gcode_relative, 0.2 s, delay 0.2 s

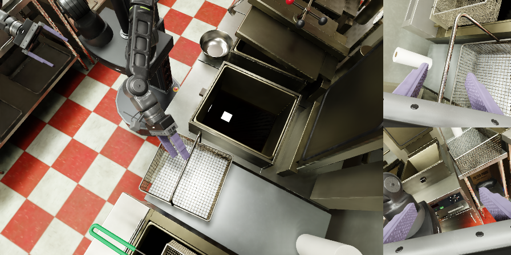R 325 -48 1175, -9 90 -43, 96 -3 -27, 110. L 469 616 1205, 35 74 -57, 5 -63 -78, 66. Camera 587 722 1919, -29 -15 -94, -47 88 1

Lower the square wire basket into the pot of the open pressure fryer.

T1 G91 G1 X0.2 Y0.5 Z0.0
T2 G91 G1 X7.9 Y18.3 Z-13.7 A-0.2 B0.2 C0.2 S31.2
